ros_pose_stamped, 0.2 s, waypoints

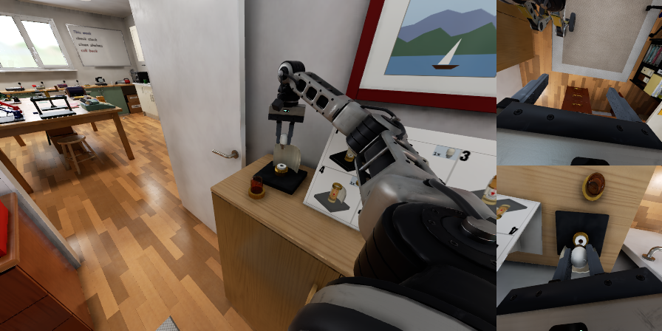R 410 -560 174, 0 1 -100, 90 44 0, 26. L 226 335 408, 0 0 -100, 0 100 0, 110. Base. Head -46 30. Camera 103 -65 401, 60 -62 -50, -72 -70 0
right_pose: {position: {x: 0.4099, y: -0.5599, z: 0.1742}, orientation: {x: -0.531, y: -0.847, z: -0.002, w: 0.002}}
right_gripper: {position: 0.0260}
left_pose: {position: {x: 0.2256, y: 0.3354, z: 0.4084}, orientation: {x: 0.000, y: 1.000, z: 0.000, w: 0.001}}
left_gripper: {position: 0.1100}
base: {forward: 0.0000, left: 0.0000, turn_left: 0.000}
head: {pan: -0.801, tilt: 0.524}

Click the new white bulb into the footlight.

right_pose: {position: {x: 0.4197, y: -0.5814, z: 0.1725}, orientation: {x: -0.564, y: -0.826, z: -0.001, w: -0.003}}
right_gripper: {position: 0.0220}
left_pose: {position: {x: 0.2246, y: 0.3349, z: 0.4086}, orientation: {x: 0.000, y: 1.000, z: 0.000, w: 0.000}}
base: {forward: -0.0004, left: 0.0001, turn_left: 0.000}
head: {pan: -0.797, tilt: 0.524}
